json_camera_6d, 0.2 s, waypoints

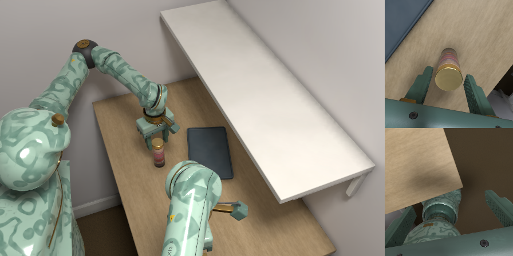R 0 238 746, -1 68 74, 24 72 -65, 110. L -116 47 1202, -1 67 74, -83 41 -38, 50. Base. Camera 1033, 1 -68 -74
{"right": {"position": [0.000, 0.238, 0.746], "rotation": [0.970, -0.173, 0.171, 0.243, 0.716, -0.655], "gripper": 0.110}, "left": {"position": [-0.116, 0.047, 1.202], "rotation": [0.561, 0.618, -0.551, -0.828, 0.410, -0.383], "gripper": 0.050}, "base": [0.000, 0.000, 0.000]}

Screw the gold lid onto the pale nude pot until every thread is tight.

{"right": {"position": [0.000, 0.238, 0.746], "rotation": [0.970, -0.173, 0.170, 0.243, 0.716, -0.655], "gripper": 0.110}, "left": {"position": [-0.115, 0.048, 1.201], "rotation": [0.882, 0.359, -0.305, -0.471, 0.650, -0.596], "gripper": 0.050}, "base": [0.000, 0.000, 0.000]}
